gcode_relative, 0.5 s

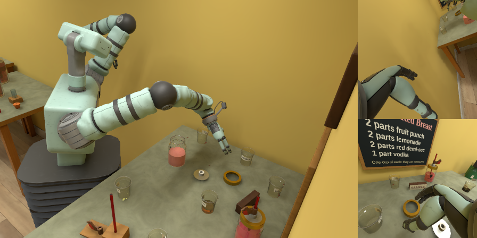R 630 -182 124, 54 -4 -84, -15 -99 -5, 53, tips 13 7 104, 18 72 105, 3 73 105. L 130 435 260, 0 0 -100, -100 0 0, 81, tips 13 10 103, 18 -89 104, 3 -89 105. Camera 240 -990 759, 19 84 -51, 98 -19 5

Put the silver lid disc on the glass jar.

T1 G91 G1 X-95.5 Y-30.0 Z-38.4 A3.1 B28.6 C-3.7 S49.7
T1 M100 (thumb) 0.0 1.7 -0.3
T1 M100 (index) 0.0 -2.1 -0.2
T2 G91 G1 X0.2 Y-0.8 Z0.3
